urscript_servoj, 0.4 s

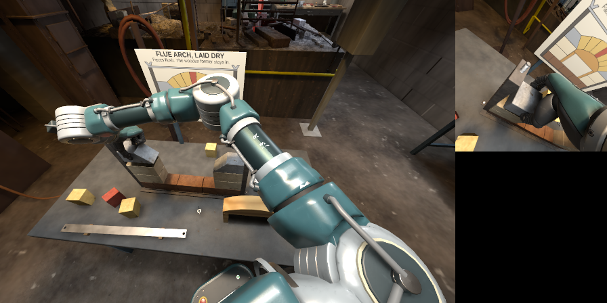R joints 97 4 -100 76 64 -93 106, 617 82 266, -1 0 -100, 83 -56 -1, 51, tips 15 13 125, 24 79 125, 7 79 125, -10 42 56, -22 42 51. Torso joints 684. Base. Camera 124 -39 683, 58 -32 -75, -48 -88 0
servoj([1.6886, 0.0629, -1.7367, 1.3268, 1.1088, -1.6274, 1.8555])
rq_move(121)
set_thumb([0.015, 0.013, 0.125])
set_index([0.024, 0.079, 0.125])
set_middle([0.007, 0.079, 0.125])
set_ring([-0.010, 0.042, 0.056])
set_little([-0.022, 0.042, 0.051])
set_torso([0.684])
set_base([0.000, 0.000, 0.0000])

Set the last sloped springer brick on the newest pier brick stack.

servoj([1.6851, 0.0645, -1.7395, 1.3253, 1.0997, -1.6212, 1.8567])
rq_move(159)
set_thumb([0.018, 0.053, 0.112])
set_index([0.022, 0.058, 0.120])
set_middle([0.006, 0.058, 0.118])
set_ring([-0.010, 0.043, 0.055])
set_little([-0.021, 0.042, 0.052])
set_base([0.000, 0.000, 0.0001])
